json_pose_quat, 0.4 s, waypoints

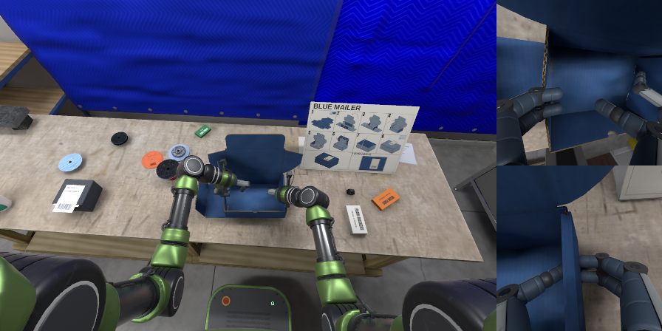R 539 -123 926, 56 0 -83, 2 -100 2, 12, tips 0 -23 129, 12 7 130, -12 7 130. L 497 71 977, 8 -31 -95, 3 -95 32, 42, tips 0 29 129, 12 -29 131, -12 -29 131. Base. Head 3 57. Camera 98 2 1792, 54 3 -84, 5 -100 0
{"right": {"position": [0.539, -0.123, 0.926], "rotation": [0.004, 0.956, 0.014, 0.293], "gripper": 0.012, "thumb": [0.000, -0.023, 0.129], "index": [0.012, 0.007, 0.130], "middle": [-0.012, 0.007, 0.130]}, "left": {"position": [0.497, 0.071, 0.977], "rotation": [0.159, 0.986, 0.020, 0.038], "gripper": 0.042, "thumb": [0.000, 0.029, 0.129], "index": [0.012, -0.029, 0.131], "middle": [-0.012, -0.029, 0.131]}, "base": [0.000, 0.000, 0.000], "head": [0.050, 1.000]}

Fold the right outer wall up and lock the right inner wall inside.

{"right": {"position": [0.539, -0.118, 0.925], "rotation": [0.009, 0.956, 0.015, 0.293], "gripper": 0.000, "index": [0.012, 0.003, 0.127], "middle": [-0.012, 0.004, 0.127]}, "left": {"position": [0.493, 0.069, 0.962], "rotation": [0.181, 0.983, 0.020, 0.030], "gripper": 0.044, "index": [0.012, -0.031, 0.133], "middle": [-0.012, -0.033, 0.134]}}
